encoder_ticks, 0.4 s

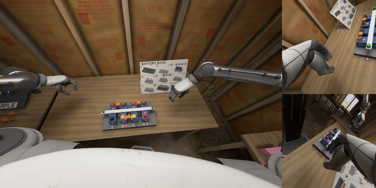R joints 62 69 -74 121 112 -54 -60, 482 -196 230, 1 1 -100, -36 93 0, 42, tips 14 21 133, 26 80 136, 6 79 136, -11 43 71. L joints 50 111 -85 126 91 -15 -6, 453 498 262, -1 0 -100, -86 51 0, 30, tips 15 -27 134, 26 -73 136, 7 -73 135, -11 -44 71. Torso joints 923. Base. Head 5 55. Camera 126 8 760, 57 5 -82, 9 -100 0
2753,2838,1208,3424,3317,1434,1364,42,14,21,133,26,80,136,6,79,136,-11,43,71,2615,3306,1086,3486,3087,1880,1984,30,15,-27,134,26,-73,136,7,-73,135,-11,-44,71,923,0,0,2048,2109,2675

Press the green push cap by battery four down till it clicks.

2722,2952,1264,3372,3414,1395,1290,40,14,23,134,26,78,136,6,78,136,-11,43,71,2616,3306,1087,3486,3089,1878,1983,30,15,-27,134,26,-74,135,7,-73,135,-11,-43,72,922,0,0,2048,2110,2675
